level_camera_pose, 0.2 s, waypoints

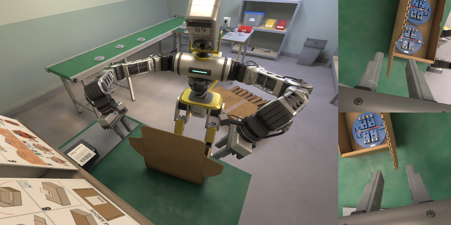R -192 510 459, 35 93 -13, -36 1 -93, 35. L 150 453 325, -44 88 17, 36 -1 93, 35. Base. Camera 730, -2 66 75, 100 3 0
R452628365535593487464501407035 L537613331456588517536499593035 B500500500

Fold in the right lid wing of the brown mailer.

R455631364534593488464501407035 L532613334456588515536502593035
